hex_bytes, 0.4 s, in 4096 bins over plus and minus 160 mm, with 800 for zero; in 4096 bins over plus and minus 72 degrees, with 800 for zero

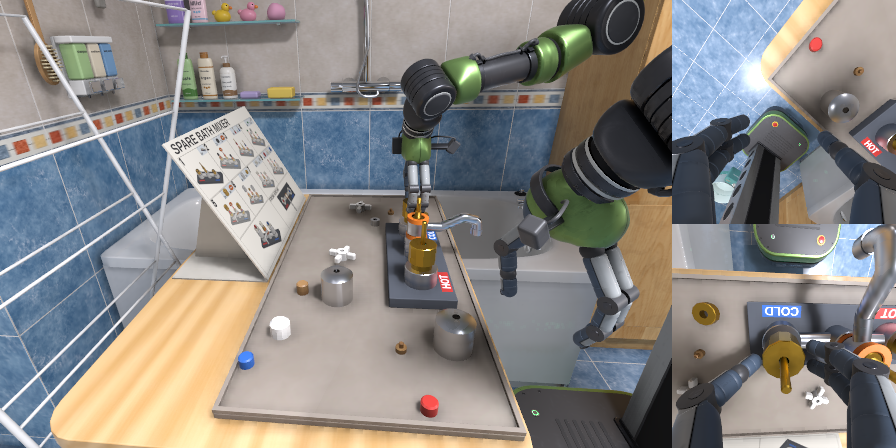R 153 300 736, 0 100 -6, 2 -6 -100, 49, tips 0 -33 145, 12 32 146, -12 32 146. L 223 263 334, 0 100 0, -52 0 85, 74, tips 0 46 145, 12 -45 146, -12 -45 147. Base. Camera 406, -1 43 90, 100 3 0

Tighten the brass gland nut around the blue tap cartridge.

7F38058027FA84E2839CA8008008008008008008008008008008008008008008006A3800800800800800800800800800800800800
